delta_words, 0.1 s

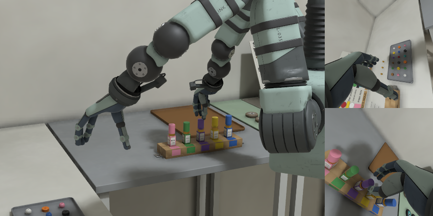R 128 523 1674, 0 100 -1, -32 1 95, 26, tips 12 20 105, 20 58 105, 5 59 105, -8 34 56. L -117 391 1058, 0 100 0, 92 0 -38, 81, tips 13 10 103, 18 -89 104, 3 -89 105, -11 -90 102. Base. Camera 1444, 0 29 96, 100 0 0

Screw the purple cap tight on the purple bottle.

R right 1 down 1 away 2 ccw 26 open 1t500500500i500500500m500499500r500500500 L right 1 away 1 tipaway 0
